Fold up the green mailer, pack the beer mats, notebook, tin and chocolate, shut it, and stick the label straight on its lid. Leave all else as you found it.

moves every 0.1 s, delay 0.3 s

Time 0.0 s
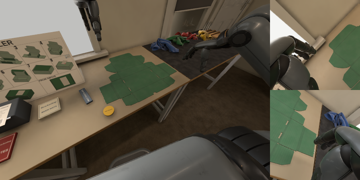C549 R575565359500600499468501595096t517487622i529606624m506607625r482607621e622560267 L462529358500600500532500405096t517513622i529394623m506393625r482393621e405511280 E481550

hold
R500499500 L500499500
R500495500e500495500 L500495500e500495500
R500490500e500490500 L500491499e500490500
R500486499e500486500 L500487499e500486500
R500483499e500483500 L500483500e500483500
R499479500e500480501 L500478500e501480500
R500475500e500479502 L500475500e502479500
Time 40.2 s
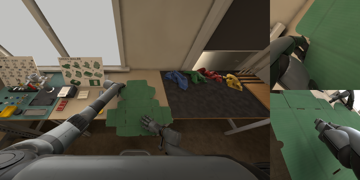C551 R523683306495600506438492578028t558603573i533643597m506653602r478645596e602603231 L464677391500600500456500410083t517517620i527419604m506415611r484421605e430606287 E500552

R501514500
R501512499
R501508499r500501499
Rr500501498
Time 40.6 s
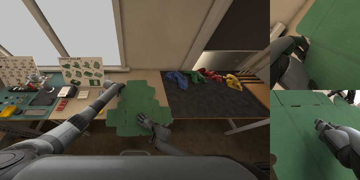C551 R520689310495600507442491581029t558603573i533643597m506653601r478644597e595608231 L464676392500600500456500410083t517517620i527419604m506415611r484421605e430606287 E500552

Rm500497504
Rr500499501
Rm500496505
R500504499m500495506r500499501
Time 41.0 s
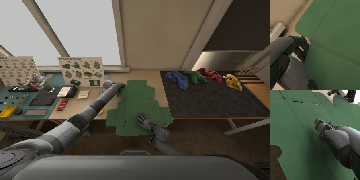C551 R520691310494599509442489580030t558603573i533643597m506656598r478645596e594609230 L464676392500600500456500410083t517517620i527419605m506415611r484421605e430606288 E500552

R500505499r500500499
R501505499m500495506r500499500
R501505499m500494506r500500499
R501506499m500494507r500500498
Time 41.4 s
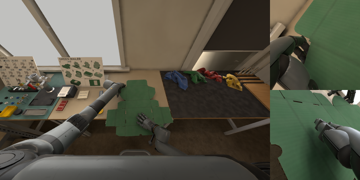C551 R519691310494599510442488580029t558603573i533643597m506655599r478644598e593609229 L464676392500600500456500410083t517517620i527419605m506415611r484421605e430606287 E500552

Rr500501497
Ri500501499m500494507r500501496
Rr500502495
Ri500499500r500502494
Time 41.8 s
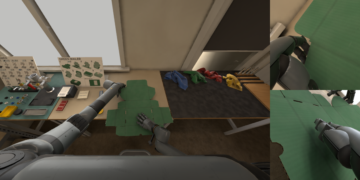C551 R519692310494599511442488580029t558603573i533643596m506654600r478644598e593609229 L464676392500600500456500410083t517517620i527419605m506415611r484421605e430606288 E500552

Ri500500499m500493508r500500499
Rm500492509r500499503
R501505499i500500501r500498505
R501506499r500498504
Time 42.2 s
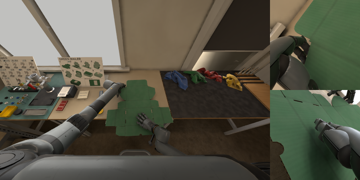C551 R519692310493599510442488580030t558603573i533643596m506655599r478646593e593609229 L464676392500600500456500410083t517517620i527419605m506415611r484421605e430606288 E500552

Rm500491509r500499501
R501506498m500491510
Ri500497503m500490510
Rr500499501
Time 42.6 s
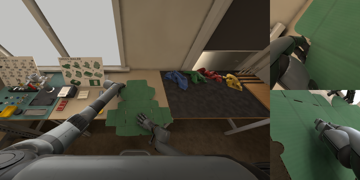C551 R519692310493599511442487580030t558603573i533644596m506655599r478644597e593609229 L464676392500600500456500410083t517517620i527419605m506415611r484421605e430606288 E500552

Ri500498502m500490511r500500501
R502507498i500500499m500490511
hold
Rm500489511
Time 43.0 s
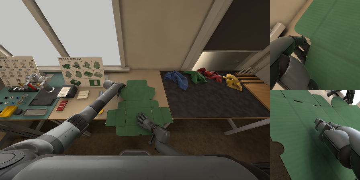C551 R519692310493599511442487580029t558603573i533642597m506654600r478644597e593609229 L464676392500600500456500410083t517517620i527419605m506415611r484421605e430606288 E500552

R501506499i500499501 L501500502
R499506502495501498500i500500501 L501500506500501500500
R498506504m500488511 L502500510500502500500
R497507505496502498500m500489511 L503500512500502500500
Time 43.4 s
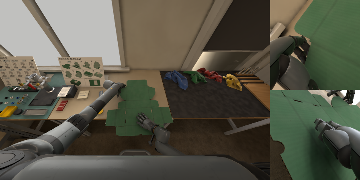C551 R519692310493599511442487580029t558603573i533643596m506654600r478645597e592610229 L465676392500600500456500410083t517517620i527419605m506415611r484421605e430606288 E500552

R497507506m500489511 L503500512500502500500
R497507506495502497500 L502500511500502500500
R497506506495503497500m500488512 L501501511500502500500
R497507505m500488512 L502501511500502500500
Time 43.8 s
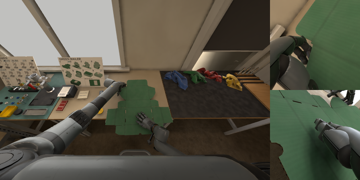C551 R518692313492599512444486581029t558603573i533643596m506653601r478644597e590611230 L466676396500600500454500411083t517517620i527419605m506415611r484421605e433603293 E500552

R498507505495502497500 L502500509500502500500
L501500505
hold
hold
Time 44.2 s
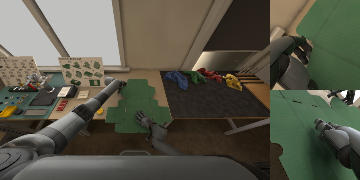C551 R516692315493599512446486583028t558603573i533643597m506653601r478644597e588613231 L466676400500600500451500413083t517517620i527419605m506415611r484421605e437598299 E500552

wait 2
L500501502
hold
Rm500489512 L500501502
hold
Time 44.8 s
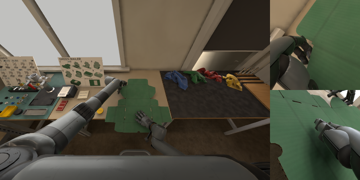C551 R516692316493599512446486583028t558603573i533643597m506653601r478644597e588613231 L466676401500600500451500413083t517517620i527419605m506415611r484421605e437598299 E500552

hold
hold
Rm500487512 L500494487500497500500e488520478
L499486473500493500500e479533459
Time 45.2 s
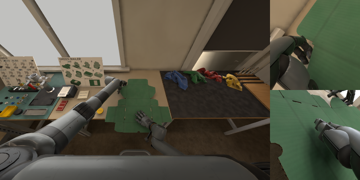C551 R516692316493599512446486583029t558603573i533643597m506653602r478644597e588613231 L466676401500600500451500413083t517517620i527419605m506415611r484421605e437598299 E500552

Rm500488512 L496475471500493500500
Rm500489510 L498467475
Rm500490510 L500464476
L501465474
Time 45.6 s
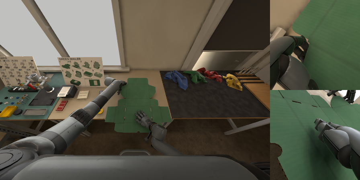C551 R516692315493599512446486583028t558603573i533643597m506652602r478644597e588613230 L466671394500600500457500410085t517517620i527417605m506415611r484421605e431607287 E500552

L500467470
L499470467499503501500
L498474468498508501500
L497478470496513502500
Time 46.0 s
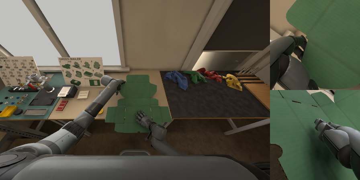C551 R516692315493599512446486583029t558603573i533643597m506653601r478644597e588613231 L466655383500600501458500409084t517517620i527418605m506415611r484421605e423611276 E500552

L497482474495517502500
L496486477495519503500
L497489478495519503500
L498491477495518503500
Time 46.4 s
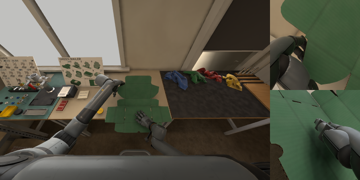C551 R516692316493599512446486583029t558603573i533643597m506653601r478644597e588613231 L465644369497600498446497416084t517517620i527418605m506415611r484421605e415611270 E500552

L498493477495518503500
Rm500488511 L498496477496519504500
L498498477497519504500
L499500476496518504500
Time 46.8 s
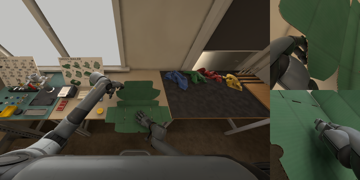C551 R516692316493599512446487583029t558603573i533643597m506653601r478644597e588613231 L464639358491599493425489435084t517517620i527418605m506415611r484421605e408608270 E500552

L499502477496518505500
Rm500488512 L500504477497518505500
L501507478498518504500
L501509478498519505500
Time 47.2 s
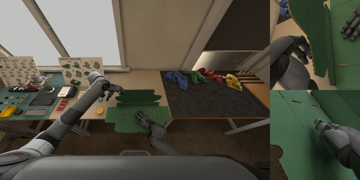C551 R516692316493599512446487583028t558603573i533643597m506653601r478644597e588613231 L463638347482598493411481459084t517517620i527418605m506415611r484421605e404605269 E500552

L501513476499518505500
L502517474499517505500
Rm500488512 L510523483499512503500
L520528499499505501500
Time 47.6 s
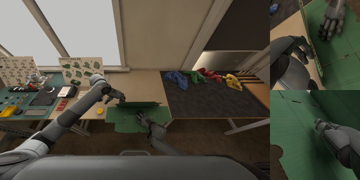C551 R516692316493599512446487583029t558603573i533643597m506653601r478644597e588613231 L463641337473596497405473486084t517517620i527419605m506415611r484421605e400603267 E500552

L525530510
L526530515
L524530517
L522529519
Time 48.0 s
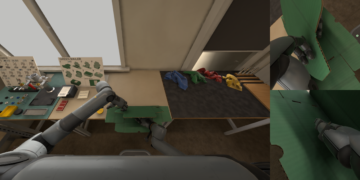C551 R516692316494599512446487583029t558603573i533643597m506653601r478644597e588613232 L469652332469595500405469500083t518517620i527419604m506415611r484421605e405606269 E500552

L520528521
L518526522501500500500
L515523517
L511522511
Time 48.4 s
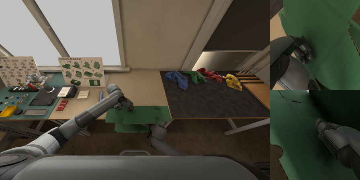C551 R516692316494599512446487583029t558603573i533643597m506653601r478644597e588613231 L479666340469595499405469500083t518517620i527420604m506415611r484421605e415608276 E500552

L506518505
L502512500
L499510498
hold
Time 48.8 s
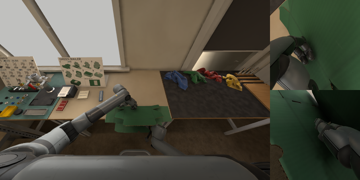C551 R516692316494599512446487583029t558603573i533643597m506653601r478644597e588613232 L485672346470596500404470499082t518517620i527423603m506415611r484421605e421608281 E500552

hold
hold
hold
hold
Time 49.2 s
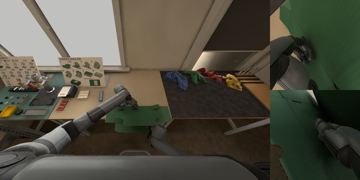C551 R516692316494599512446487583029t558603573i533643597m506653601r478644597e588613232 L485673346472596500404472499081t518517620i527423603m506415611r484421605e421608281 E500552

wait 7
Rm500488513
L493506501
Rm500488512 L486502504
L477499508
L469497511
R502507500495501498500m500489511 L466495513499500502500e489495501
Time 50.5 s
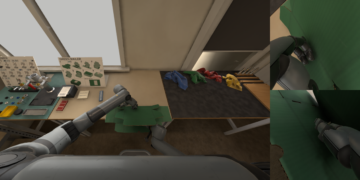C551 R516692316493599512446486583029t558603573i533643597m506653602r478644597e588613232 L484672347472596500404472499083t518517620i527420603m506415611r484421605e420608281 E500552

L467495513498500501500
L468496513497499501500
Rm500489510 L468497513496499501500
L467499512495499500500
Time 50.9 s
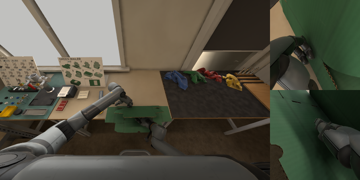C551 R516691316493599512446486583029t558603573i533643597m506653602r478644597e588613231 L471670351470595499405470500084t517517620i527419604m506415611r484421605e415606281 E500552

L467499510495498500500
R502507499m500488511 L467500509495498500500
L467501507495498500500
L467501506495499500500
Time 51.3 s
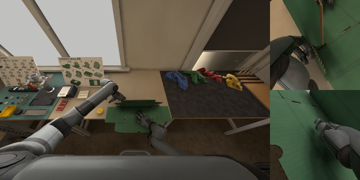C551 R516692316493599512446486583028t558603573i533643597m506653601r478644597e588613231 L456669355469595493405469500083t517517620i527419604m506415611r484421605e411602283 E500552

Rm500488512 L468500506496499500500
L479499495500499501500
L491496481506500501500
Rm500488511 L498494472510501500500
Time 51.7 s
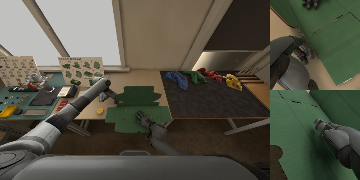C551 R516691316493599512446487583028t558603573i533643597m506652601r478644597e588613231 L440669358470594484405470500083t518517620i527419604m506415611r484421605e409598286 E500552

L500493470511501500500
Rm500489511 L501496480507501500500
Rm500488512 L501499493
hold
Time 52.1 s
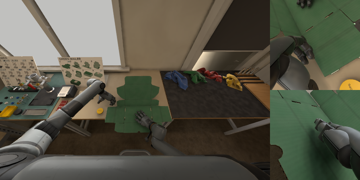C551 R516691316493599512446486583028t558603573i533643597m506652601r478644597e588613232 L438666348469595497405469496083t518517620i527419604m506415611r484421605e399600271 E500552

Rm500488512
hold
R504492498489498493500 L500501500
R508472494479495487500
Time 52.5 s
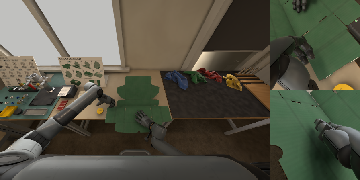C551 R516691316493599512446487583028t558603573i533643597m506653601r478644597e588613231 L438666345469595499405469496083t518517620i527419604m506415611r484421605e397600268 E500552

R511463484473494483500
R512463473474495483500m500495505 L502501501
R514471476482488486500m500501499 L509501496501500498500
R517483487491476491500m500509491 L517502492501500494500
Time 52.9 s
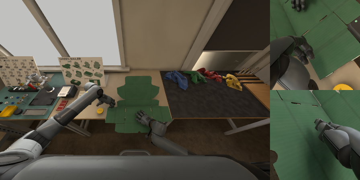C551 R519684313505600494443507582024t558603573i533643597m506645610r478644597e599607246 L438666345470595499405470497083t518517620i527419604m506415611r484421605e397600267 E500552

R521490496496469494500m500510490 L522504491500499493500
R523492500497468496500m500508492 L524504492500499493500
R523493500497468496500 L524505493500500492500
R522493499497468496500 L523505492500500492500
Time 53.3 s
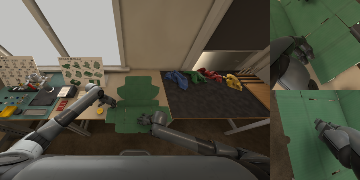C551 R528673305529594480425535556027t558603573i533643597m506649605r478644597e607598258 L445667343476597499403476496083t518517620i527419604m506415611r484421605e399602266 E500552

R517499493498473501500 L526504493500499494500
R513507485500479507500 L532505494500499495500
R509519474501486516500 L539506496
R504530466501492524500 L546506498
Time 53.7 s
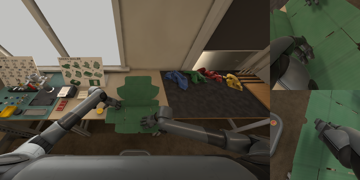C551 R537670305539592492411540520029t558603573i533643597m506653602r478644597e613587263 L454669340485599499401485495083t518517620i527419604m506415611r484421605e401605263 E500552

R501532465501497526500 L545505500
R499529468501498524500 L540504501
R497527471501498521500e502490513 L534504501
R497523481501501516500e499492524 L525505501
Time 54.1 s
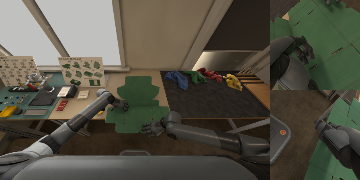C551 R539680293514599498401514503029t558603573i533643597m506653602r478644597e619581254 L472671339489599499401489495083t518517620i527419604m506415611r484421605e410610267 E500552

R499519491501504510500e496500517 L516505501501500499500
R498516494501504508500e495509502 L513505500
R496514493501503508500e495518483 L512505499
R495514492500503508500e493523472 L512505499
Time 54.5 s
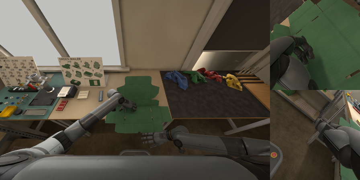C551 R537692282486599501401486504029t558603573i533643597m506653602r478644597e619579260 L486674339489599499401489495083t518517620i527419604m506415611r484421605e417612269 E500552

R494520493501506510500e486531461 L515507499
R492532494502511515500e471545447 L520512501
R492533497502512515500 L520514501
R496517506501507508500 L511512500
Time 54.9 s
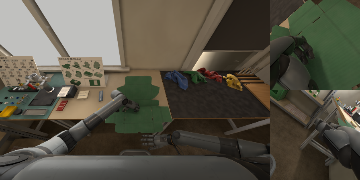C551 R535698280475597503404475509029t558603573i533643597m506653602r478644597e615589249 L491676339489599499401489495083t518517620i527419604m506415611r484421605e421613271 E500552

R499503516 L502511500
R499499520 L499511500
R499500516 L499509500
R500500508
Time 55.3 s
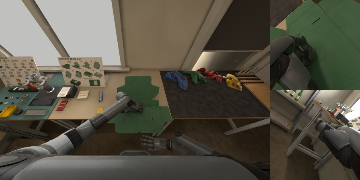C551 R532708282460591508411460520029t558603573i533643597m506653602r478644597e605601239 L497682339489599499401489495083t518517620i527419604m506415611r484421605e425613273 E500552

L498506500t500497501
L498506500499500501500t500493503
Lt500489504
Lt500488503
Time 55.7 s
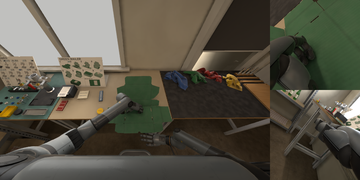C551 R532708286461592508411460520029t558603573i533643597m506653602r478644597e605602241 L498683340490600500401490495083t517518620i527419604m506416609r484421605e426614273 E500552

hold
hold
hold
R500501502
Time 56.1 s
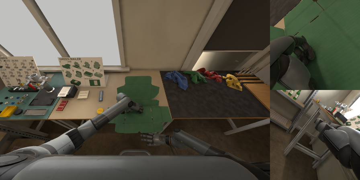C551 R532708286461592508411460520029t558603573i533643597m506653602r478644597e605602241 L498683340490599500401490495082t518516621i527419604m506416609r484421605e426614273 E500552

L499508500
L499509500
hold
L499510500
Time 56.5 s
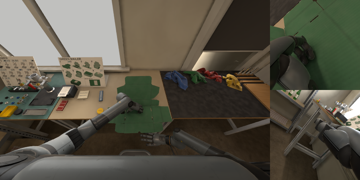C551 R532708287461592508411460520029t558603573i533643597m506653602r478644597e605602242 L498683340489599500401489495079t517513621i527419604m506415609r484421605e426614274 E500552

hold
Lt500506497
Lt500503499
Lt501498500
Lt501489504
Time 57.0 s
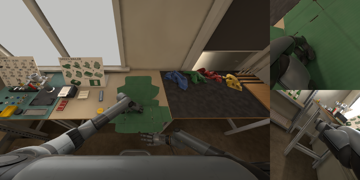C551 R532708287461592509411460520029t558603573i533643597m506653602r478644597e605602242 L498683340489599500401489495081t517515621i527419604m506416609r484421605e427614274 E500552

hold
R500495502 Lt500490503
R500484505500501500500
R500476507500500499500e516483505
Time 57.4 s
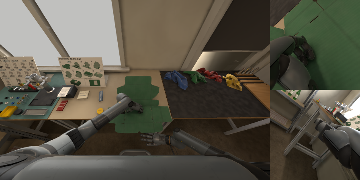C551 R532707287461592508411460520029t558603573i533643597m506653602r478644597e605602242 L498683340489599500401489495081t518516621i527419604m506417609r484421605e427614274 E500552

R500474509500499498500e519478512
R500473510499498496500r500499500
R502473510498497493500
R502474512498496492500r500501498
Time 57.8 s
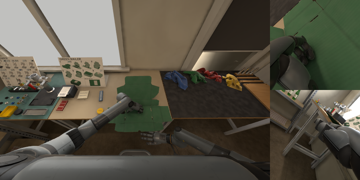C551 R532698289463593508410462520029t558603573i533643597m506653602r478643598e611595244 L498683340489599500401489495080t518514621i527419604m506416609r484421605e426614274 E500552

R503475514498496491500
R503479515498496491500
R503485514499498493500r500503497
R500490512499499495500r500503497
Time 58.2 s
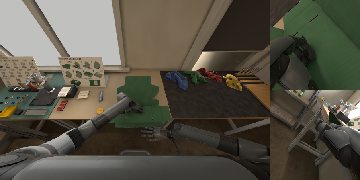C551 R534688293474596505405473516029t558603573i533643597m506653602r478642600e618581259 L498683340489599500401489494080t518514621i527419604m506416609r484421605e426614274 E500552

R497491511499498496500r500503496e491473546
R500491512499498496500r500504496e483467555
R503490517499499494500e474460560
R503489521499499491500r500503496e466461557
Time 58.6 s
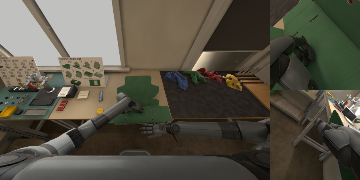C551 R534683297482598502403482514029t558603573i533643597m506653602r478643598e617569277 L498683341489599501401489494079t518514621i527419604m506416609r484421605e426614274 E500552

R503492525499500492500r500501498e471471540
R502498528499500495500r500499500e481486522
R502505529499501497500r500503495e492503507
R502511527
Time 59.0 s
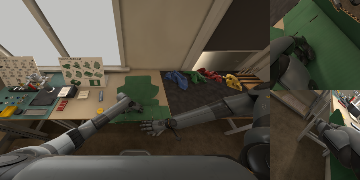C551 R536679304492600502401492512029t558603573i533643597m506653602r478644598e605554299 L498683340489599500401489494079t518513621i527419604m506416609r484421605e427614274 E500552

R502511520r500504494
R502507513r500503495
Rr500502495
Rr500499499
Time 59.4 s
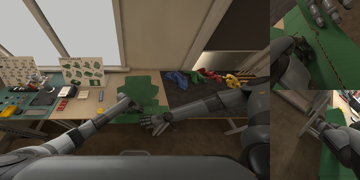C551 R536681313494600501401494511029t558603573i533643597m506653602r478645597e604557299 L498683341489599501401489494079t518513621i527419604m506416609r484421605e426614274 E500552

Rr500501496
Rr500499499
R501503505r500500496
Rr500501497
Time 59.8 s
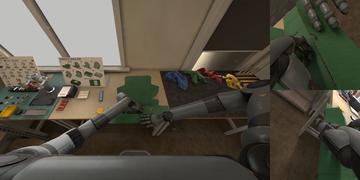C551 R536682314494600501401494511029t558603573i533643597m506653602r478645596e605558299 L498683341489599501401489494079t518513621i527419604m506416609r484421605e427614274 E500552

Rr500501498
Rr500501500
Rr500500501
Rr500499502
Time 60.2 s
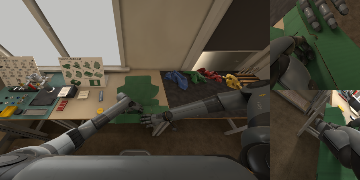C551 R537682314494600501401494512029t558603573i533643597m506653602r478647592e605558299 L498683341489599501401489494079t518513621i527419604m506416609r484421605e427614274 E500552

Rr500498503
hold
R501498496r500498503
R501492485r500498503
R501493476499501501500r500498503
R501499471500500503500r500498504
R501506474500500505500
